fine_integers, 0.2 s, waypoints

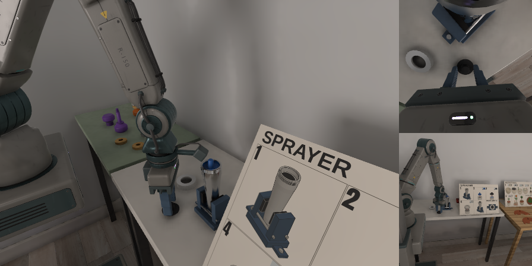R 342 -235 25, 0 1 -100, -61 -79 -1, 38. Base. Camera 176 -656 411, 49 77 -42, 83 -56 -6
34151,-23489,2475,-29647,10145,74,3768,0,0,0

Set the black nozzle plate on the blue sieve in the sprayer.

34144,-23487,2481,-29647,10142,78,1168,1,-1,1
